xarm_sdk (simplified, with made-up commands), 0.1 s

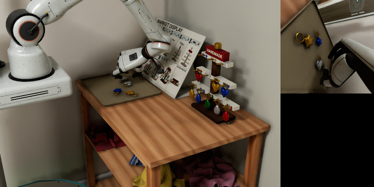R 549 200 42, 15 62 -77, -97 25 2, 28, tips 23 32 154, 23 101 157, 9 62 105, -14 57 94, -30 55 84. Camera -146 -1335 726, 41 81 -42, 89 -45 -1
arm.set_servo_cartesian([548.7, 199.7, 42.4, 178.8, 39.9, -105.0])
arm.set_gripper_position(177)
arm.move_thumb(23.1, 31.8, 154.4)
arm.move_index(23.2, 101.1, 156.6)
arm.move_middle(9.0, 61.6, 105.1)
arm.move_ring(-14.2, 57.4, 93.6)
arm.move_little(-30.0, 55.3, 84.5)

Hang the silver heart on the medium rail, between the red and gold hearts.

arm.set_servo_cartesian([548.7, 197.9, 42.5, 178.8, 39.9, -105.0])
arm.set_gripper_position(178)
arm.move_index(23.1, 101.2, 156.5)
arm.move_middle(9.1, 62.3, 104.3)
arm.move_ring(-14.3, 57.6, 93.4)
arm.move_little(-29.8, 55.4, 84.1)
